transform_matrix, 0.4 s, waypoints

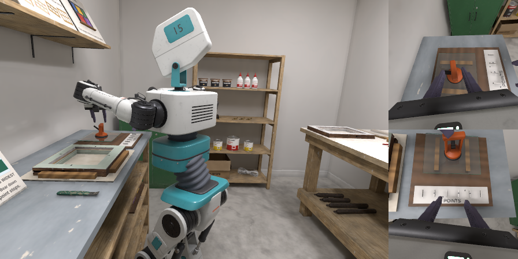R 550 -165 90, 37 21 -91, 50 -86 0, 71. L 713 -9 139, 48 -43 -77, -67 -75 0, 52. Base. Camera -603 835 412, 56 -80 -21, -82 -58 4
right matrix: 0.783 0.503 0.365 0.550 0.457 -0.864 0.212 -0.165 0.422 0.001 -0.906 0.090; gripper: 0.071
left matrix: 0.571 -0.667 0.479 0.713 -0.509 -0.745 -0.431 -0.009 0.644 0.002 -0.765 0.139; gripper: 0.052
base: 0.000 0.000 0.000

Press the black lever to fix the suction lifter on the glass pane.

right matrix: 0.781 0.505 0.366 0.550 0.459 -0.863 0.211 -0.165 0.423 0.003 -0.906 0.089
left matrix: 0.569 -0.672 0.475 0.732 -0.513 -0.741 -0.434 -0.025 0.643 0.004 -0.766 0.107
